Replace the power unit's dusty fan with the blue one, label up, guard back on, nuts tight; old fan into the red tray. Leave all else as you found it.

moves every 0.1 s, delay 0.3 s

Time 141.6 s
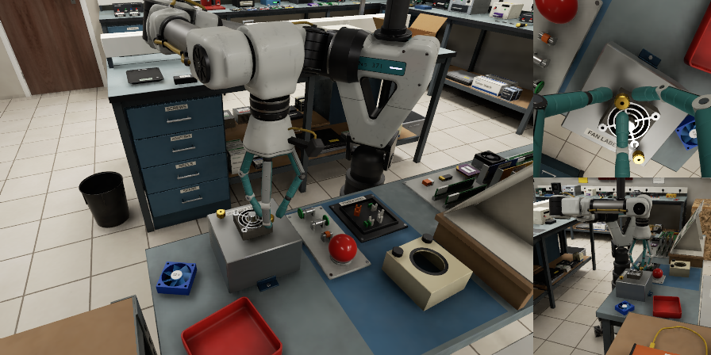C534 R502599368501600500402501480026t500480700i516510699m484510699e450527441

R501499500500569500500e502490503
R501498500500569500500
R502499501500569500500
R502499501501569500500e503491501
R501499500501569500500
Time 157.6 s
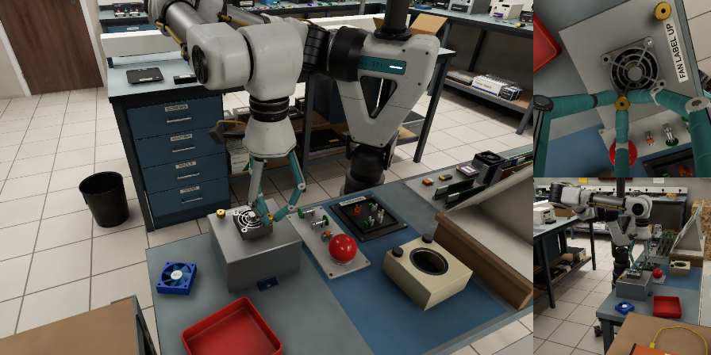C534 R502599368500600500539500592012t500488699i511507699m489506699e453517442

R502498501499431500500
R502498501499430500500e495512501
R502498501500430500500
R502498500500431501500
R502498500500431500500e497510499
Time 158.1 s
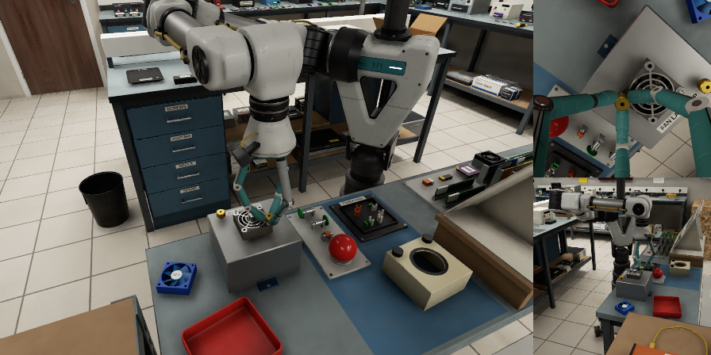C534 R502599368501600500440501580012t500488699i511507699m489506699e452523442

R502498501500431500500
R502498500500431500500
R502498500500431500500
R501498500500431500500e498509499
R501498500500431500500
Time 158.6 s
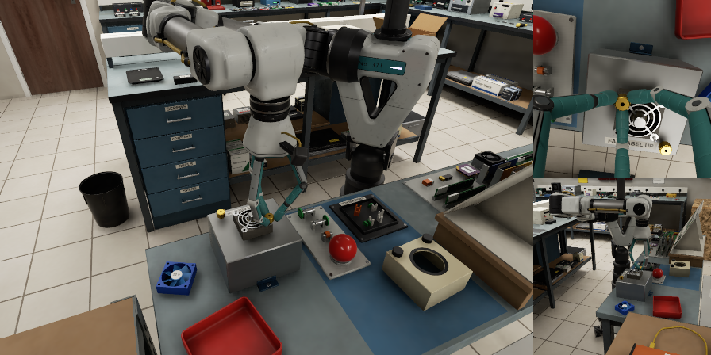C534 R502599368500600500401500488012t500488699i511507699m489507699e451527441

R501498500499431500500
R502498501499432500500
R502498500500440500500e498507500
R502498500500451500500
R501497500500469500500
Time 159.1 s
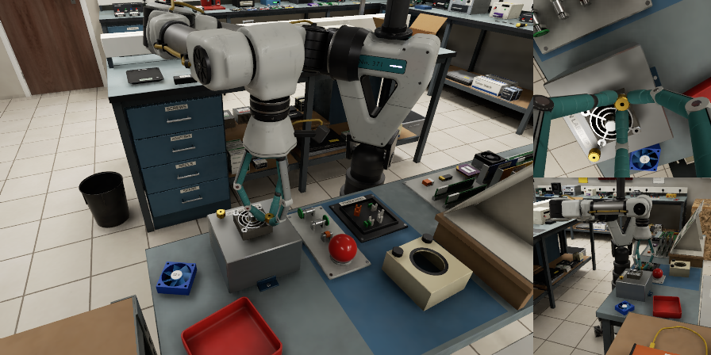C534 R502599368500600500460500408012t500488699i510507699m489506699e450531440

R501496500
R502494501
R502493501
hold
hold
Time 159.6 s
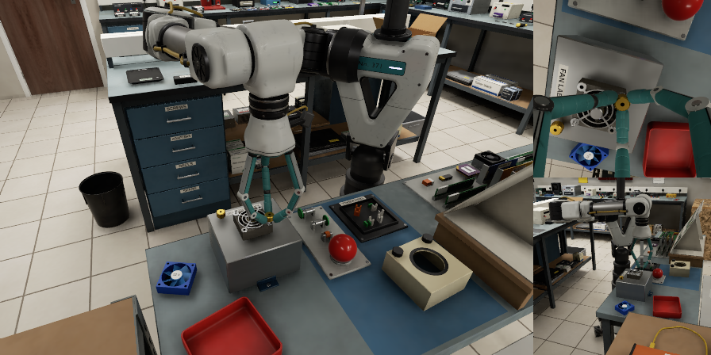C534 R502598368501600500514500401012t500488699i511507699m489507699e449533440

hold
hold
R505497498500503501500t500511497i485491494m516493494
R510497496500508501500t500509497i486492494m514494494
R518502493500516501500t500508497i487492495m512494495
R523510491500521501500t500508498i488493496m511494496
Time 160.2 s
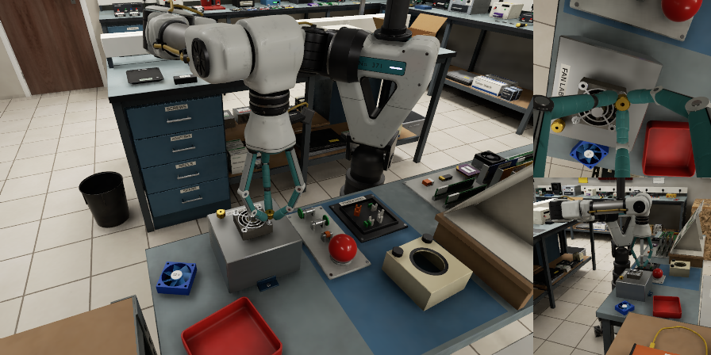C534 R502597368501600500514500401012t500488699i511507699m489507699e450532440

R521518492500519501500t500507498i489493496m511495496
R514522495500513500500
R507519498t500507498i489494496m510495497
R503513500
R502506500m509495497
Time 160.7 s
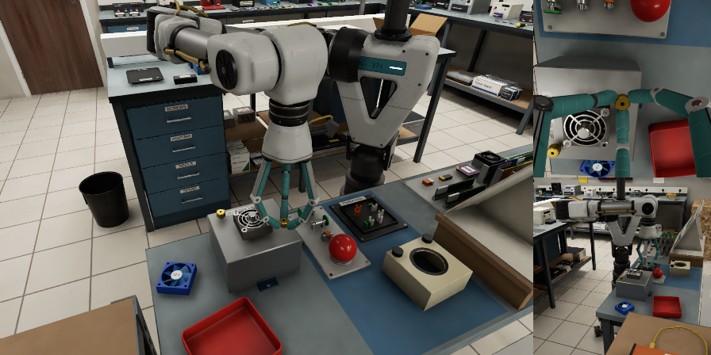C534 R509601365499600500490500400013t500487699i511507700m489507699e453532434

Rt500506498i490494496
hold
hold
Rt500503499i495497498m505498498
Rt500501500i500500501m500501500
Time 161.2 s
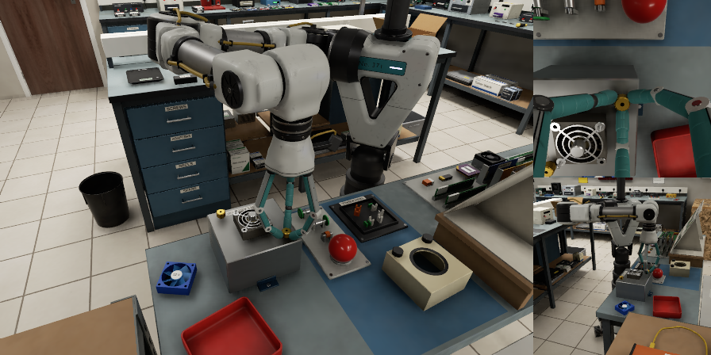C534 R510605365500600500487500401013t500487699i511507700m489507699e453535433

Rt500499500i501501500m499501500
Rt500498500i501501500m499501500
Rt500498500i502501500m498501500
Rt500497500i502501500m498501500
Rt500496500i504502500m497502500
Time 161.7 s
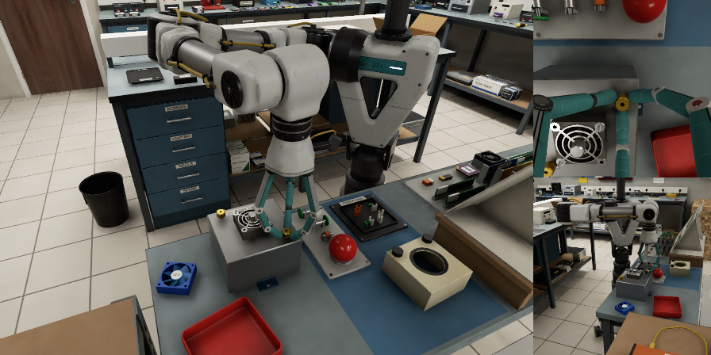C534 R510605365500600500487500401016t500486700i512508700m487508700e453535433

hold
hold
Rm499500500
R501496501e500495502
R501491501e501494501
